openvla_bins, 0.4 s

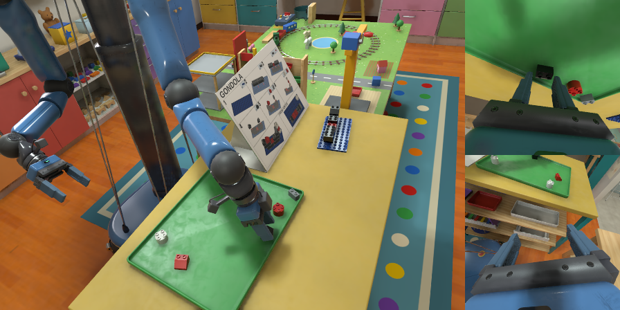R -475 101 940, 82 58 0, -25 34 -91, 94. L 89 188 810, 45 72 53, 16 -65 74, 41. Base. Camera 709, -12 -76 -64

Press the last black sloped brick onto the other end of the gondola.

128 128 128 128 128 128 255 129 132 132 128 129 129 2 128 128 128
